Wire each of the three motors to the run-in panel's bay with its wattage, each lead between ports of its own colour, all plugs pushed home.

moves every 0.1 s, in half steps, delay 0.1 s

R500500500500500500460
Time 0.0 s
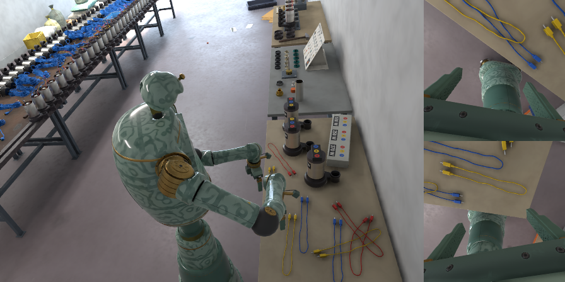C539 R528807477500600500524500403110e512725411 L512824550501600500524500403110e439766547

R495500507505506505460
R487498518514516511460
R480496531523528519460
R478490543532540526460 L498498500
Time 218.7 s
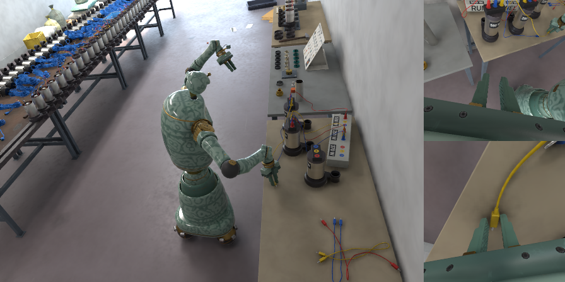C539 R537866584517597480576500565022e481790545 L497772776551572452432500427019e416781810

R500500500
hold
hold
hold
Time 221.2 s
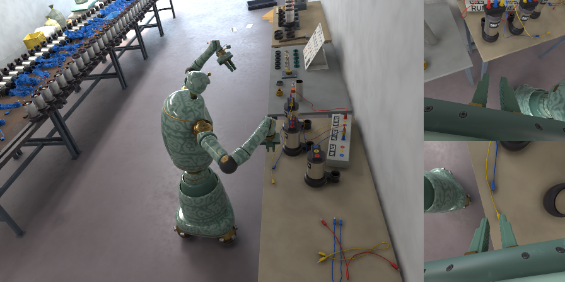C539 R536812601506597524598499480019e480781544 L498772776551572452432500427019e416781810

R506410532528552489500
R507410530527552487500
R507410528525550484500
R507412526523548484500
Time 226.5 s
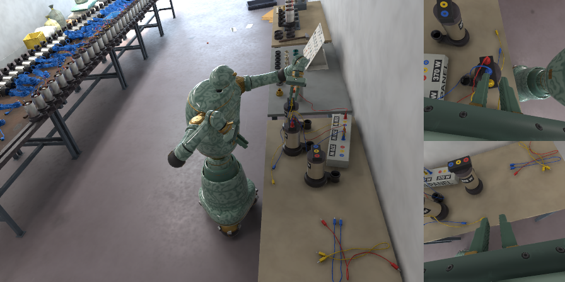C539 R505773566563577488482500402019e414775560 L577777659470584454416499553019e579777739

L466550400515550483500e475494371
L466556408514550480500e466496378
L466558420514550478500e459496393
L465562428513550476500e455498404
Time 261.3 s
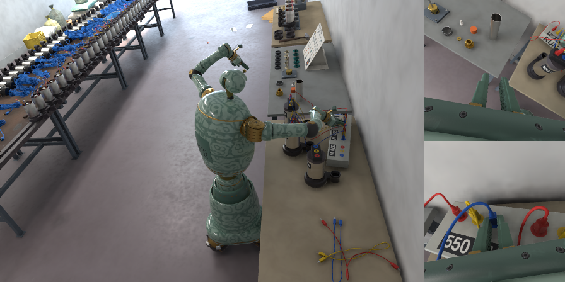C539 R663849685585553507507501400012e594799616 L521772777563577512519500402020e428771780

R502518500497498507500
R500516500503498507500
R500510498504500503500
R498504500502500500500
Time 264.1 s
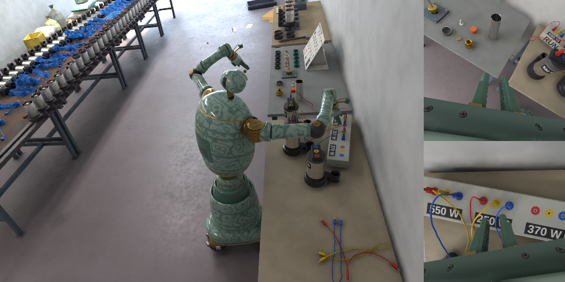C539 R646826657529596503510500400020e596783592 L522772777563577512519500402020e428771780

R496496458497490516500
R498498479
hold
hold
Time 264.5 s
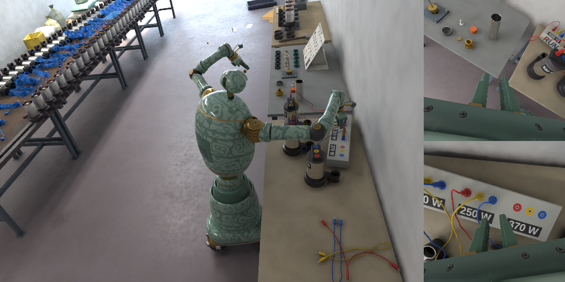C539 R645825648517599503518500402020e595782587 L522772777563577512519500402020e428771780

hold
B498498498
B493492494
B487486488
B481480483
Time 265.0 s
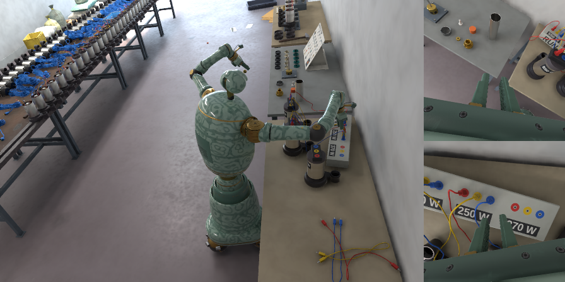C539 R644825643517599502516500401020e593782580 L523773774563577511518500402020e430771777

B476474478
B472470474
B468466470
B465464468
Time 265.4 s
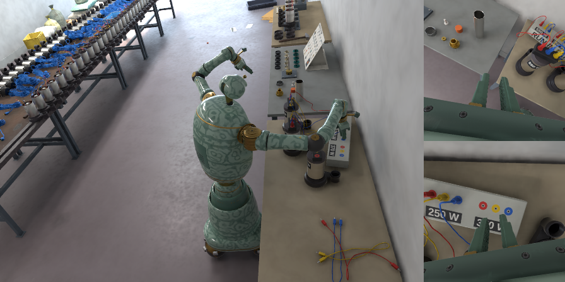C539 R641825619517599502510500401020e587782562 L528772757564577507512500401020e435771767

B464462467
B462461466
B463461466
B464462467
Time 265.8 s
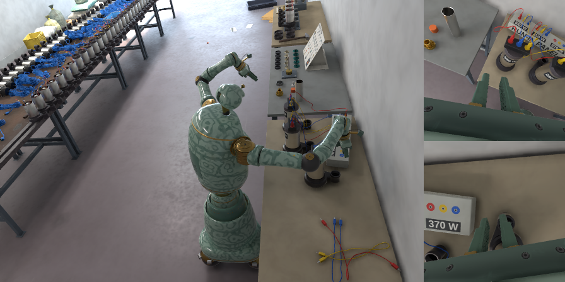C539 R633825580517599500500500400020e573782529 L533772728564577501502500400020e442771748

R498498500 B467465469
B469468472
B474472476
B478477480
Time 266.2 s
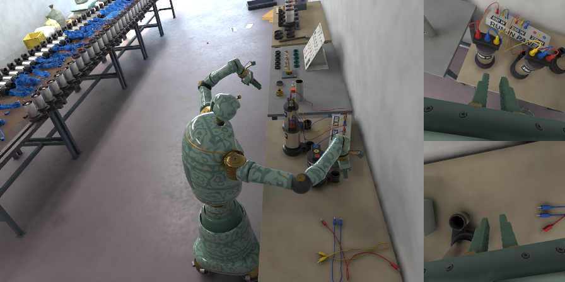C539 R621825544517599499491500400020e556782498 L536772701564577495493500400020e446771729

B484483485
B490489490
B496495496
hold
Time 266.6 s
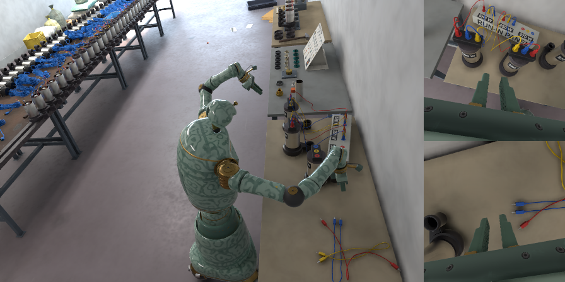C539 R613825526517599498486500401020e547782484 L536772687564577492488500401020e448771719

hold
hold
hold
hold
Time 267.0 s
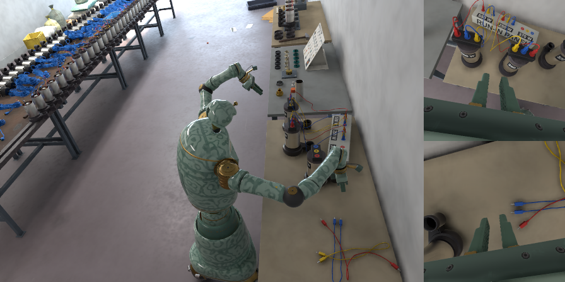C539 R613825526517599498486500401020e547782483 L536772687564577492488500401020e448771719

hold
R489508482501496506500
R477520461502490513500
R465534438502482521500
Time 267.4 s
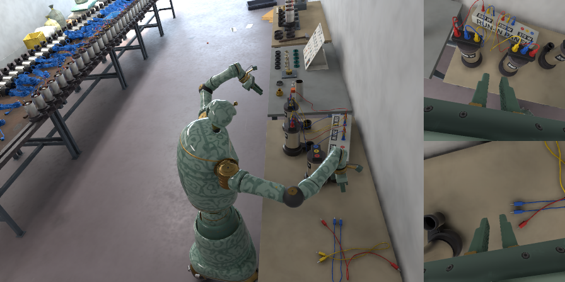C539 R612827523514599498488500401020e545783481 L536772687564577492488500401020e448771719

R455542423501478527500
R447548411500474533500
R443552402498472534500
R442554396495472536500
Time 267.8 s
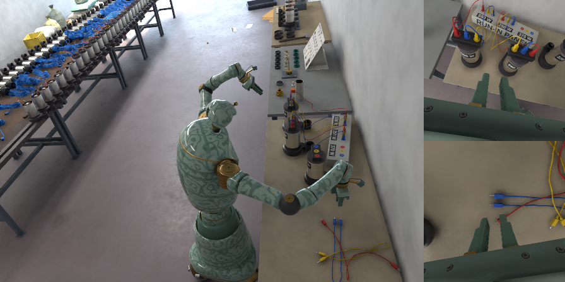C539 R603835509497600500503500400020e541786475 L536772687564577492488500401020e448771719

R441554393495472538500
R439550393493472539500
R438544395488474541500
R441536403487478538500
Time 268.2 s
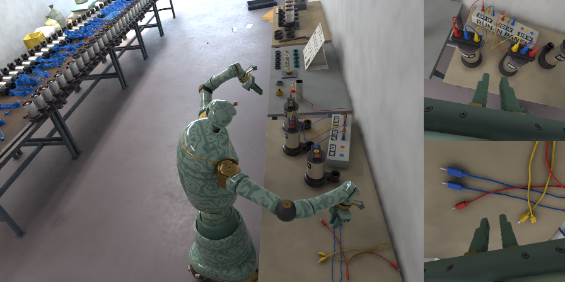C539 R591847486470595493524500403020e537789471 L536772687564577492488500401020e448771719

R448528417488482532500
R459520435489486524500
R474514456491490517500
R486506477494496509500
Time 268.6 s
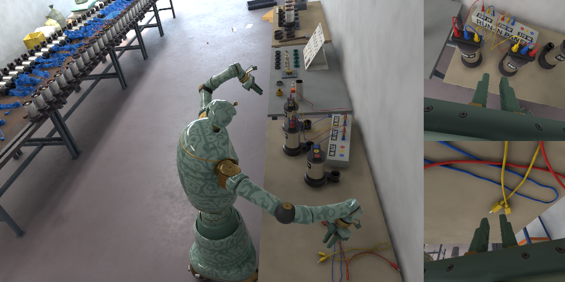C539 R580853468450585480538501407020e536792471 L536772687564577492488500401020e448771719

hold
hold
hold
R492506490503498493500
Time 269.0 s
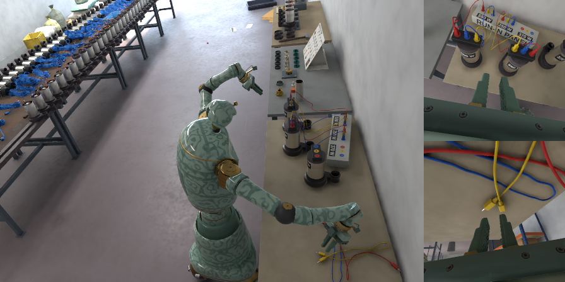C539 R578854465447582478539500408020e537793471 L536772687564577492488500401020e448771719

R481512480507498483500
R471516468511498474500
R466518463514496470500
R466518463514496470500
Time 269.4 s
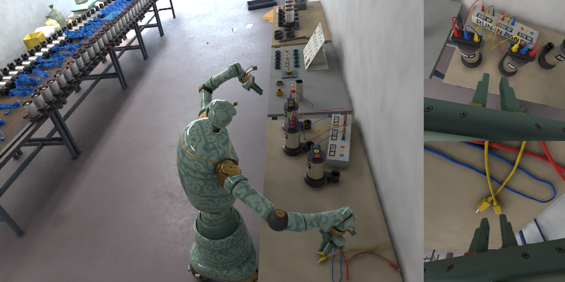C539 R574857460460590482541500409020e528792463 L536772687564577492488500401020e448771719

R470518466513498472500
R480520478510498479500
R490524488
R498526498
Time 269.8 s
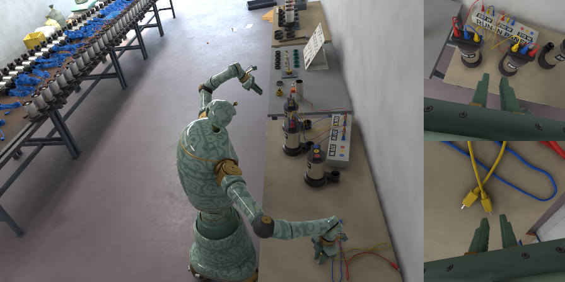C539 R568862454476596488543500410020e513788453 L536772687564577492488500401020e448771719

R500522500
R498512500500500498500
hold
hold
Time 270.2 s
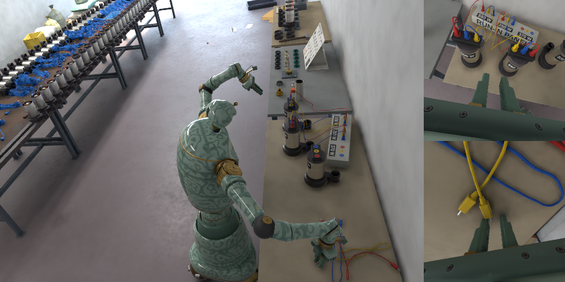C539 R568866454477597489543500410020e513789453 L536772687564577492488500401020e448771719

hold
R500500500500500500480
hold
hold
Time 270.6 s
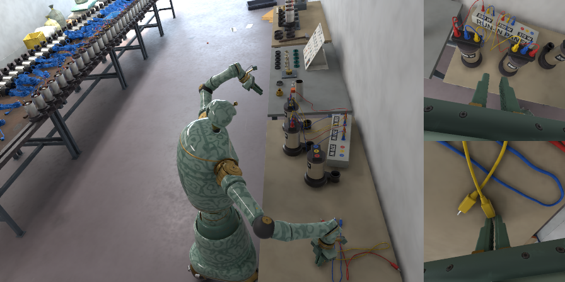C539 R568866454477597489543500410003e512789453 L536772687564577492488500401020e448771719

hold
R503498496
R506498487
R507498483
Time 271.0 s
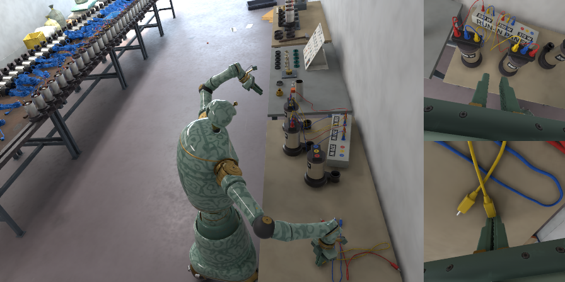C539 R569866453477597489543500410002e513789453 L536772687564577492488500401020e448771719

hold
R500498498500500500518
hold
R498500500
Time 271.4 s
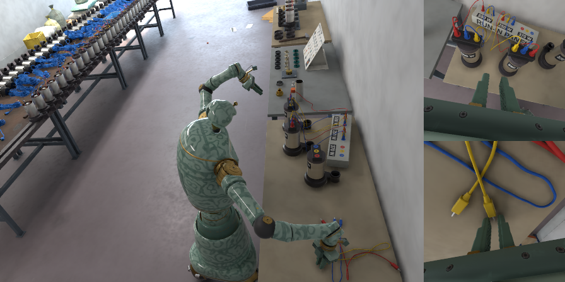C539 R569865452477597489543500410020e513789453 L536772687564577492488500401020e448771719

hold
R500488500
R504470501498500502500
R517462509494500509500
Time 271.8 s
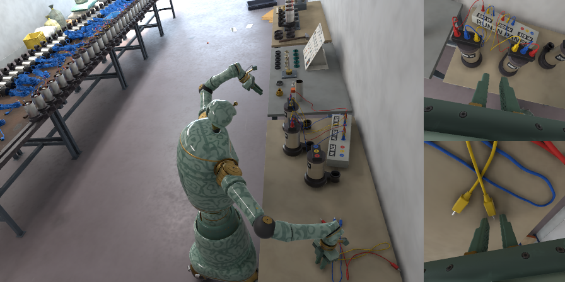C539 R570863452476596488543500410020e513789453 L536772687564577492488500401020e448771719

R537468521490502522500
R554474528486502530500
R559478531486500534500
R552480528486498530500
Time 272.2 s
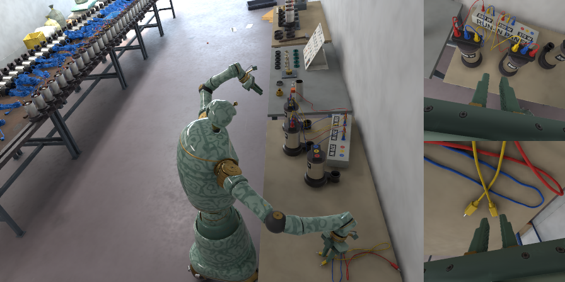C539 R578857456461590482542500409020e525793461 L536772687564577492488500401020e448771719

R541484522488498522500
R524488513491500515500
R509494506
hold
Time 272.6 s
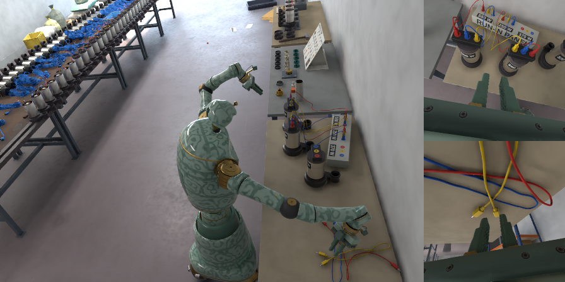C539 R586854460448582476542500409020e543796479 L536772687564577492488500401020e448771719

hold
hold
R481514490500498500500
R465530481
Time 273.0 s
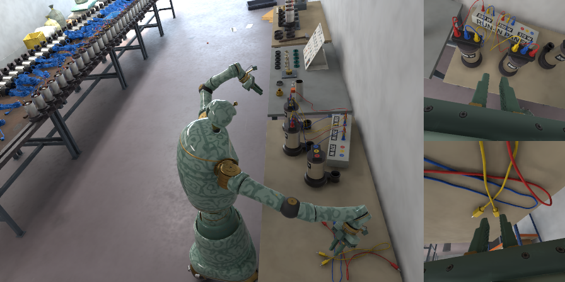C539 R585855460448582475543500410020e543796480 L536772687564577492488500401020e448771719

R458540476500498500500
R460542476500496500500
R472536485
R485528493
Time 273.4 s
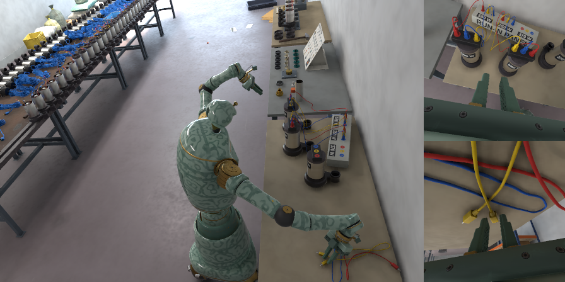C539 R577863455448582474545500411020e536798472 L536772687564577492488500401020e448771719

R494516497
hold
R498504500500500500480
hold
